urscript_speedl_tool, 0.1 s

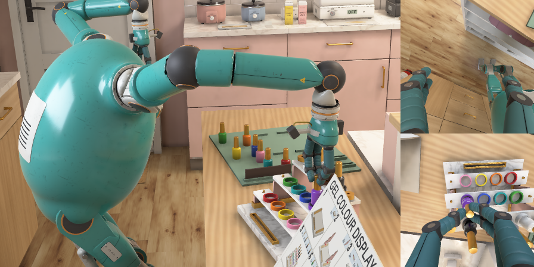R 245 574 1257, -5 100 5, -28 -6 96, 5, tips 0 -10 146, 12 11 147, -12 12 146. L -229 532 2169, 0 100 0, 42 0 -91, 126, tips 0 75 145, 12 -74 147, -12 -74 147. Base. Camera 750, -1 34 94, 100 4 0

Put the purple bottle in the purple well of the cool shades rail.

speedl(in_tool([-0.002, -0.003, 0.023, 0.00, 0.00, 0.00]), a=5) # right
rq_move(255) # right
set_thumb([0.000, 0.000, 0.000]) # right
set_index([0.000, 0.000, 0.000]) # right
set_middle([0.000, 0.000, 0.000]) # right
speedl(in_tool([0.000, 0.000, 0.000, 0.00, 0.00, 0.00]), a=5) # left
rq_move(0) # left
set_thumb([0.000, 0.000, 0.000]) # left
set_index([0.000, 0.000, 0.000]) # left
set_middle([0.000, 0.000, 0.000]) # left
set_base([0.000, 0.000, 0.00])
